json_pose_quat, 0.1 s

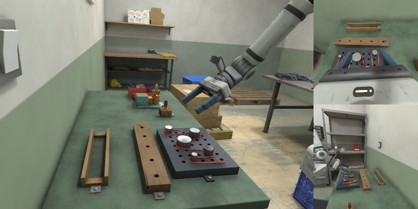R 569 -96 149, 74 35 -57, 42 -91 0, 86. Camera 633 582 371, 8 -94 -33, -99 -11 7
{"arm": {"position": [0.569, -0.096, 0.149], "rotation": [0.100, -0.865, -0.193, -0.452], "gripper": 0.086}}

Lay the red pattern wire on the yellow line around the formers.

{"arm": {"position": [0.569, -0.096, 0.151], "rotation": [0.101, -0.865, -0.193, -0.453]}}
